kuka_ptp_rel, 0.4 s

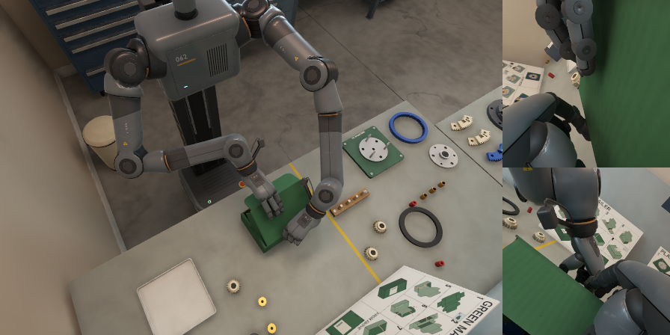R joints 30 31 -57 114 -2 -77 68, 546 -3 1003, 21 6 -97, 97 10 22, 96, tips 17 -14 121, 29 105 124, 6 105 125, -18 105 121. L joints 86 28 -130 51 12 34 75, 678 30 927, 12 0 -99, -18 98 -2, 20, tips 17 -21 123, 26 -71 124, 6 -44 75, -13 -40 67. Torso joints 763. Base. Camera 814 -245 1892, -40 25 -88, 51 86 2

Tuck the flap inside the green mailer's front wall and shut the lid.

R: PTP_REL {A1 3.93, A2 -1.43, A3 3.25, A4 2.08, A5 11.80, A6 -9.92, A7 -3.58}
R: SET_thumb({thumb_x -0.1, thumb_y 1.2, thumb_z 0.7})
L: PTP_REL {A1 0.02, A2 0.06, A3 0.02, A4 0.09, A5 -0.01, A6 -0.03, A7 -0.02}
L: GRIP(20.5)
L: SET_index({index_x 0.0, index_y -0.4, index_z 1.0})
